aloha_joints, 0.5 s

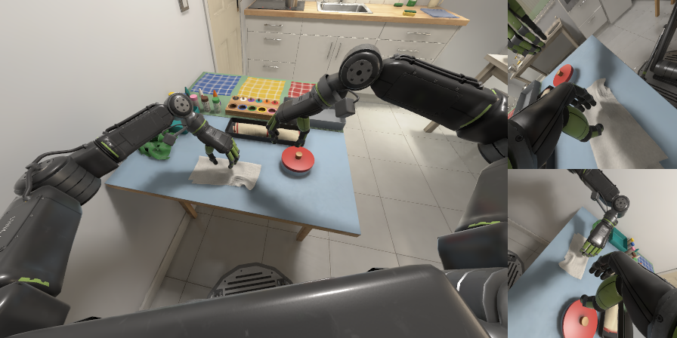R joints 94 58 -82 113 104 -64 -11, 433 -151 189, -1 0 -100, 41 91 0, 48, tips 15 15 125, 21 78 125, 4 79 125, -12 78 122, -28 81 109. L joints 74 25 -74 75 107 -79 -66, 489 43 58, -1 0 -100, 35 93 -1, 40, tips 15 -20 124, 21 -74 126, 4 -75 126, -12 -75 121, -27 -77 110. Torso joints 337. Base. Camera 97 -11 518, 60 -8 -79, -14 -99 0
[1.285, 0.439, -1.290, 1.301, 1.873, -1.371, -1.155, 0.41, 0.015, -0.020, 0.124, 0.021, -0.074, 0.126, 0.004, -0.075, 0.126, -0.012, -0.075, 0.121, -0.027, -0.077, 0.110, 1.649, 1.012, -1.427, 1.970, 1.812, -1.117, -0.192, 0.50, 0.015, 0.015, 0.125, 0.021, 0.078, 0.125, 0.004, 0.079, 0.125, -0.012, 0.078, 0.122, -0.028, 0.081, 0.109, 0.337, 0.000, 0.000, 0.000]

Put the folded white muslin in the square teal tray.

[1.251, 0.422, -1.296, 1.274, 1.852, -1.349, -1.182, 0.42, 0.015, -0.020, 0.125, 0.021, -0.074, 0.126, 0.004, -0.075, 0.126, -0.012, -0.075, 0.121, -0.027, -0.077, 0.110, 1.649, 1.012, -1.427, 1.970, 1.812, -1.117, -0.192, 0.51, 0.015, 0.015, 0.125, 0.021, 0.078, 0.125, 0.004, 0.079, 0.125, -0.012, 0.079, 0.122, -0.028, 0.081, 0.109, 0.337, 0.000, 0.000, 0.000]
